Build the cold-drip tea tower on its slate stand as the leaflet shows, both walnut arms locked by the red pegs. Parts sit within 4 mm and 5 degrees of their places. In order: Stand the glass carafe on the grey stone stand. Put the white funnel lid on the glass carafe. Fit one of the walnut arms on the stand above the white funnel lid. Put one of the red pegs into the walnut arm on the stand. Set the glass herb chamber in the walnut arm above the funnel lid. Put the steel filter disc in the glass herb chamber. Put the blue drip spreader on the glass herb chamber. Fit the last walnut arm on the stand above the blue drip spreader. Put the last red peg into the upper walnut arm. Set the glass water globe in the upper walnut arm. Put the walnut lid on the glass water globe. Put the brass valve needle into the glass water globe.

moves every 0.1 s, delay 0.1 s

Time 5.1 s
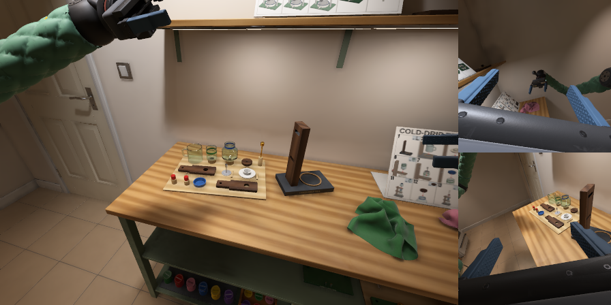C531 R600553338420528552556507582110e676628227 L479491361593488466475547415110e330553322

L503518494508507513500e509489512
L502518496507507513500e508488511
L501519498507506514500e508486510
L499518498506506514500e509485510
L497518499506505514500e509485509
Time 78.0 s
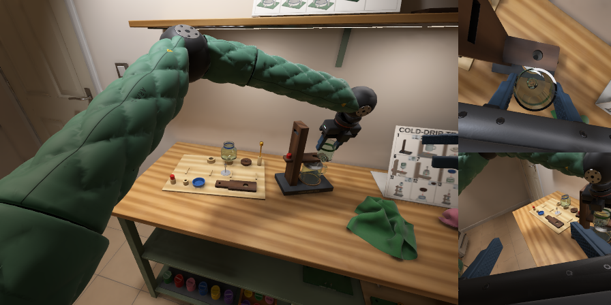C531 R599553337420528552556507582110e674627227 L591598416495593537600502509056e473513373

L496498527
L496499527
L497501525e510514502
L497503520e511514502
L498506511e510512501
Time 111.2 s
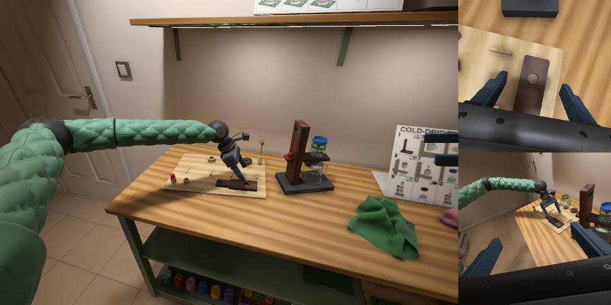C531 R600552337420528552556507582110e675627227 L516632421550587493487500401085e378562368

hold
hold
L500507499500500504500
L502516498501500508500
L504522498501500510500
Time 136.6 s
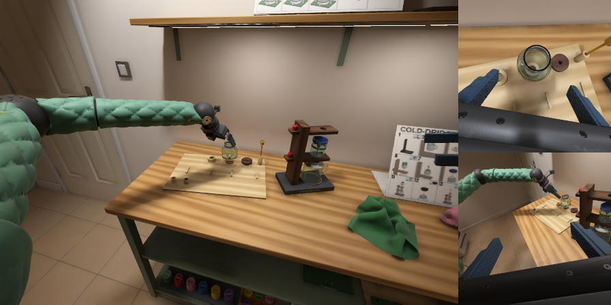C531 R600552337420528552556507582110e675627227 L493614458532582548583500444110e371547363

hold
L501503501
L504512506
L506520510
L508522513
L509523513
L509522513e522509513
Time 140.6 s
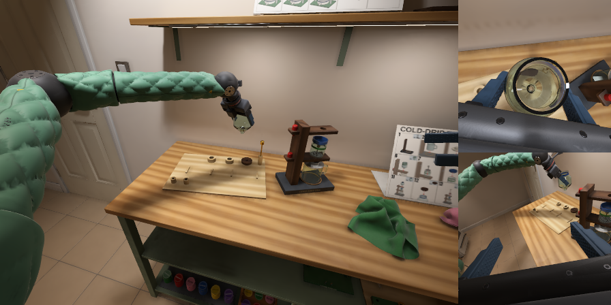C531 R600552337420528552556507582110e675627227 L518585455534582545580500439082e387533370

L537463478500502500500e530482508
L538466478500502500500e533482508
L541467478500502500500e537483509
L543471478500502500500e539486509
L546472478500502500500e543485509
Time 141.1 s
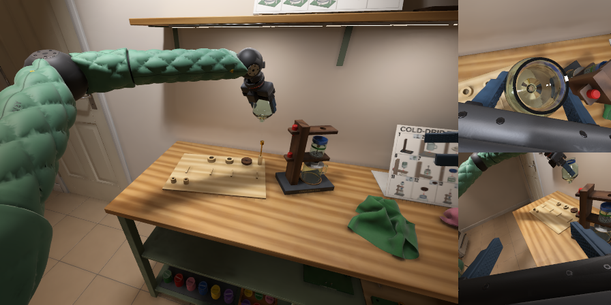C531 R600552337420528552556507582110e675627227 L540566443535583544577501436082e404521373

L546477479500502500500e544487508
L549480479500502500500
L549485480500502500500
L550490480501502500500
L550496482501502499500e551498506
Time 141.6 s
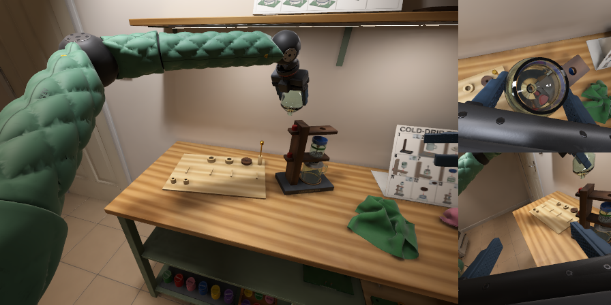C531 R600552337420528552556507582110e675627227 L562558434536583542575501434082e420515376

L550507484500502499500e552502506
L545516487500502500500
L533522491
L520521495
L508513497
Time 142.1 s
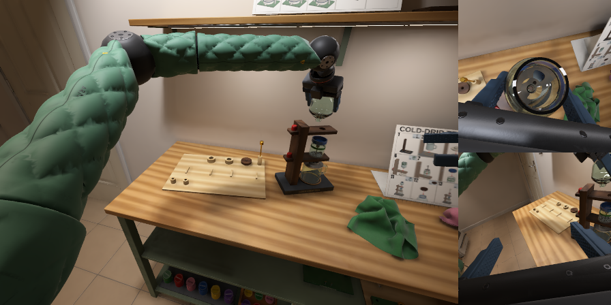C531 R599552337420528552556507582110e674627227 L586563427537583542573502432082e441515378

hold
hold
hold
L505501506
L511504512
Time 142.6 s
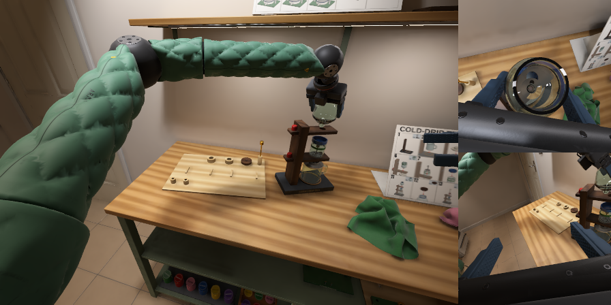C531 R599552337420528552556507582110e675627227 L589567426537583542573501432082e444517379

L509508511
L503509505
L498508500
L498507498
hold
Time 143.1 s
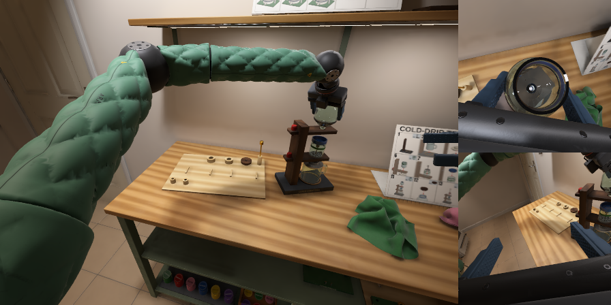C531 R599552337420528552556507582110e674627227 L592572430537583542573501432082e447521379

L499501499
hold
hold
hold
hold
L497497499
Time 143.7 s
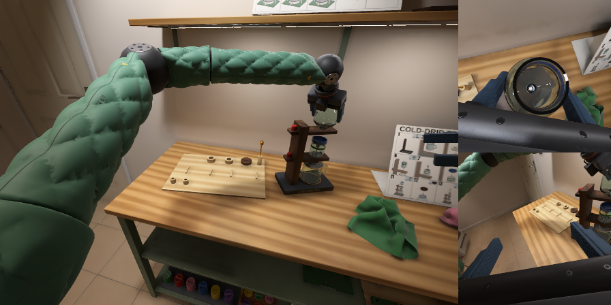C531 R599552337420528552556507582110e674627227 L592573430537583542573501432082e447521379

hold
hold
hold
L497500499
L496503499
L496505499
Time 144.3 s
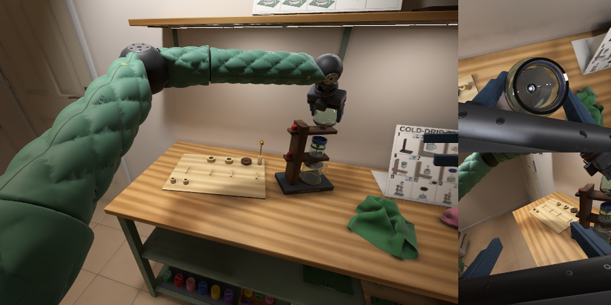C531 R599552337420528552556507582110e674627227 L592573430538583542573501432082e446521380

L497505500
L497503500
L497500499500500501516
L497499499
hold
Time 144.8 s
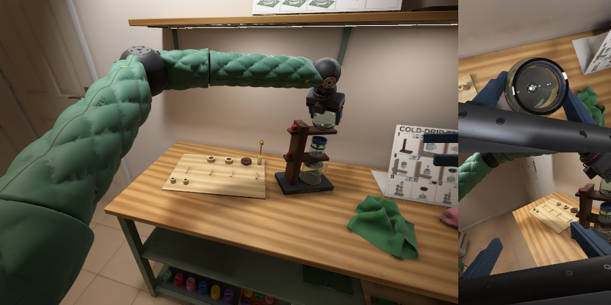C531 R599552337420528552556507582110e674627227 L591575430538583542573501432084e446522380

hold
hold
hold
hold
L494488494e501498499
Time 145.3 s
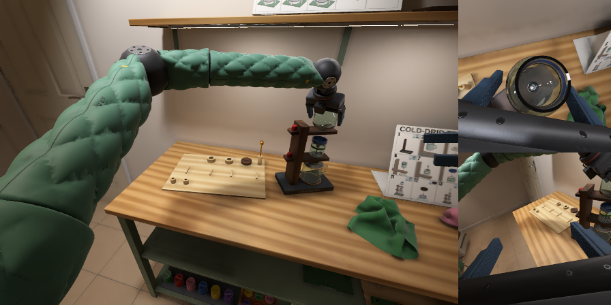C531 R599552337420528552556507582110e674627227 L591575430537583542573502432098e446522380

L489477489e496491497
L485468485e491487496
L484467483e491488496
L485469483e492489496
L485471486
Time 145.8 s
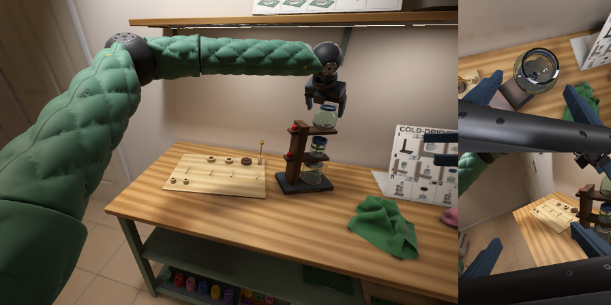C531 R599552337420528552556507582110e675627227 L586563424537583542573502432098e441516378

L482478490500500499500
L476487495501500498500
L463497500502500498500
L451505504502500497486
L444513509502500497500e451516498
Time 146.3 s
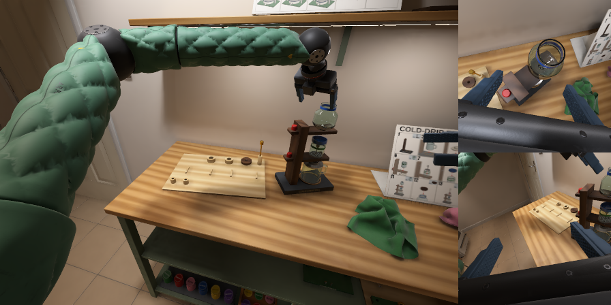C531 R599552337420528552556507582110e674627228 L573557421539581544573501432098e429512376

L446519512502500497500e454519497
L452525515502500498500e460523498
L456532518502500498500e464528499
L461536520502500498500e470528499
L462541521502500498500e473530499
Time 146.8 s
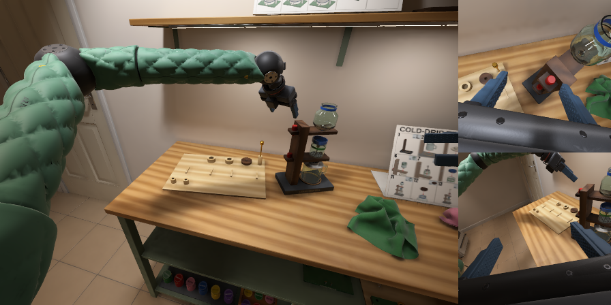C531 R600552337420528552556507582110e675627227 L549570429543577546573500432084e404521374

L468541521e479529500
L471544522501500498500e484530501
L473545523e487529501
L474546523502500499500e489529501
L476547523501500499500e493528502
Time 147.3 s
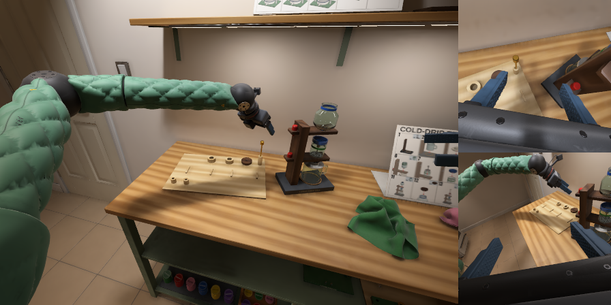C531 R600552337420528552556507582110e675627227 L534592441545575548573500432084e391535372

L477548523501500499500e495527502
L478548523e499526503
L479548522e500526503
L479548522e503525504
L479546521
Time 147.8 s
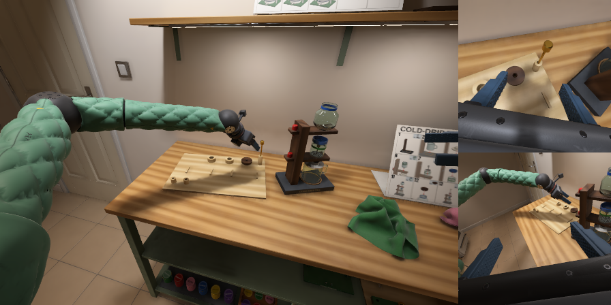C531 R600552337420528552556507582110e675627227 L523617453546574549573500432084e386547372

L482538517
L486529513
L492515507
hold
hold
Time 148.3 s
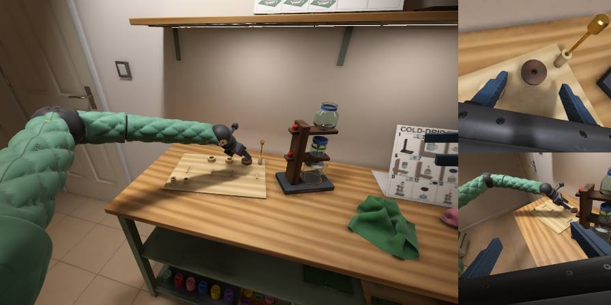C531 R600552337420528552556507582110e675627227 L516633460546574549573500432084e385556372

L500498499
hold
hold
L500499499
L501499499
hold
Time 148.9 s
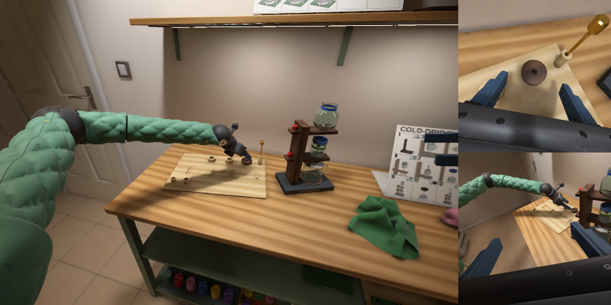C531 R600552337420528552556507582110e675627227 L517633460546574549573500432084e386556372

hold
hold
L504509506
L510519512e524511511
L513524513e527512512
L512518512e526511511
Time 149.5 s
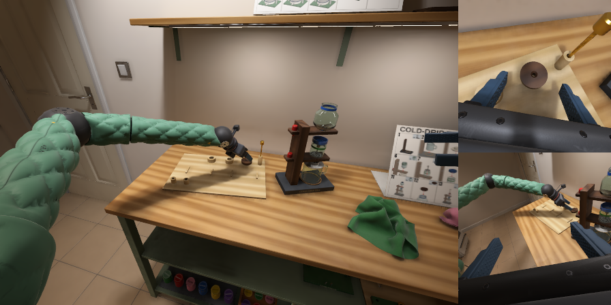C531 R600552337420528552556507582110e675627227 L520639463546574549573500432084e391559375

L509515510
L507512507
L503506504
hold
hold
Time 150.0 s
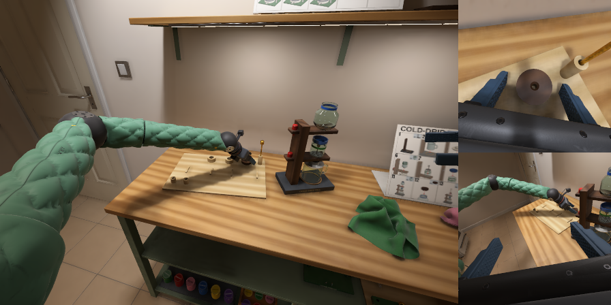C531 R600552337420528552556507582110e675626227 L523645467546574549573500432084e396562377

L499498499500499500460
L499499499500499500460
L499499499500500500460
L499499499500500500460
L499498500500500500460
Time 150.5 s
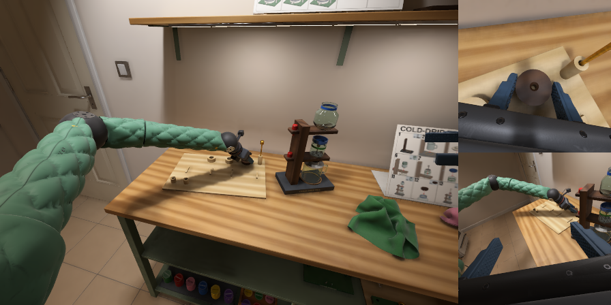C531 R600552337420528552556507582110e675626227 L524645467545574549573500432055e396562377

L499498499500500500490
L499498499500500500490
L499498499500500500490
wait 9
Re497499500 L499490498e505496502
L498480497e504491502
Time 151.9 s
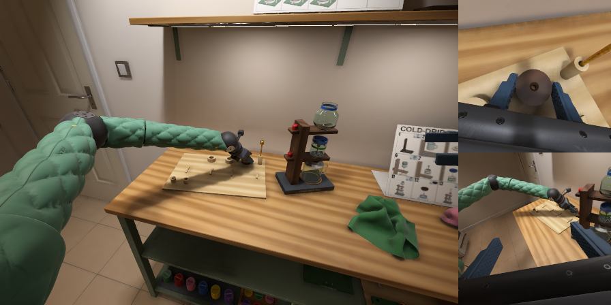C531 R600552337420528552556507582110e675627227 L523645467545575549573500432055e396562377

L499468494e500487500
L499465489500499500500e498487499
L501457484e496482498
L502452480500498500500
L506448478500498500500
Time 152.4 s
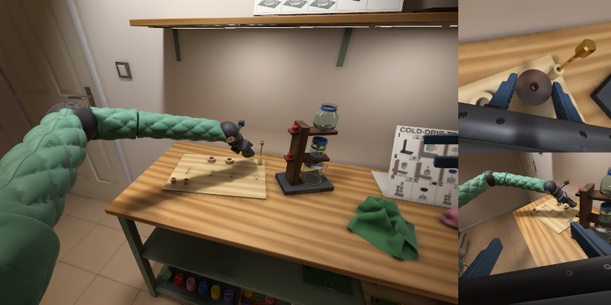C531 R600553337420528552556507582110e675627226 L524627462544574550574500433055e391553375

L509448477500498500500e502478499
L511450478500498500500
L513449477
L516452476499498501500
L518452476e515479503
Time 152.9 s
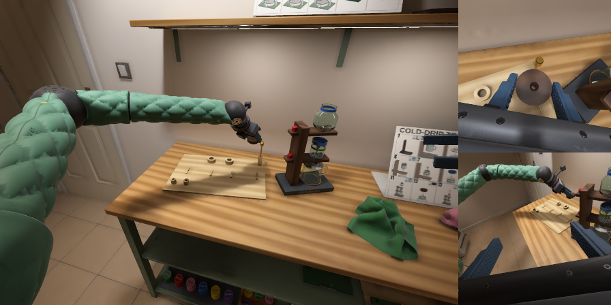C531 R600553337420528552556507582110e675627226 L529604451543574551576500436055e390544373

L521454476e517477503
L523454476500499500500e519477503
L526455476500498500500e523478504
L528458476500498500500e527479505
L531460476500498500500e532480506
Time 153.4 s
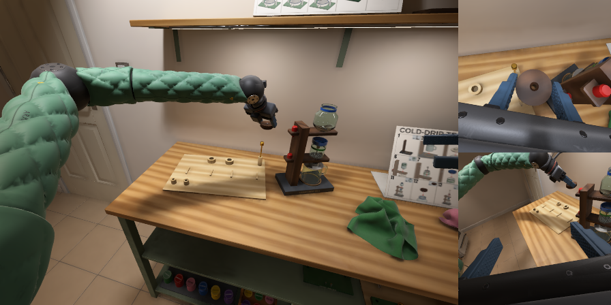C531 R600553337420528552556507582110e675627226 L541581440541575552578501438055e397531374

L533461476e533479505
L535464476500498500500
L536466477
L540469477500498501500
L541472479e547483504
